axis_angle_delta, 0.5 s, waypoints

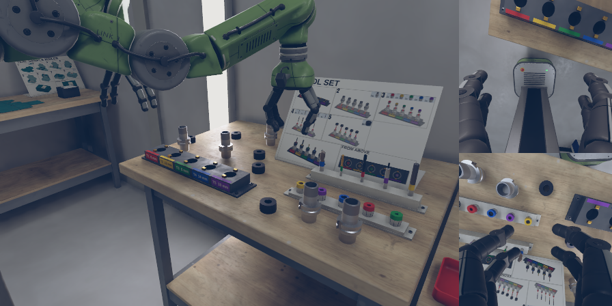R 453 -452 208, 5 0 -100, 0 100 0, 51, tips 18 -37 147, 18 31 147, -18 31 147, -18 -31 147. L 389 -5 243, 0 0 -100, 0 -100 0, 126, tips 18 74 147, 18 -74 147, -18 -74 147, -18 74 147. Base. Camera -230 -638 425, 82 43 -38, 45 -89 -4

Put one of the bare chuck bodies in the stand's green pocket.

right position: 7.8 9.9 -2.3; rotation: -0.01 -1.00 0.01 1.9; gripper: 2.3; thumb: 0.0 1.8 -0.3; index: 0.0 -1.8 -0.4; middle: 0.0 -1.8 -0.4; ring: 0.0 1.8 -0.4
left position: 0.0 0.0 0.0; rotation: -0.97 -0.24 -0.02 0.1
